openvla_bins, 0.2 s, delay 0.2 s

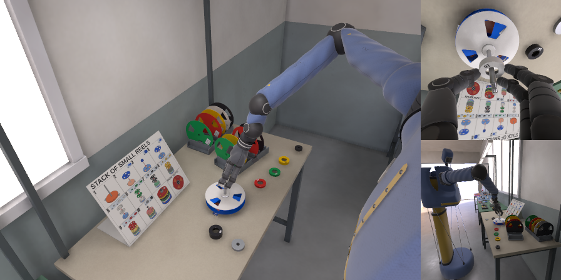R 62 165 1312, -40 79 46, -9 47 -88, 41, tips 0 -33 176, 15 36 179, -15 24 176. Base. Camera 1040, -4 -81 -58

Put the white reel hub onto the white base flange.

129 137 135 128 128 128 43 128 128 128 128 128 128 128 128 128 128 128 128
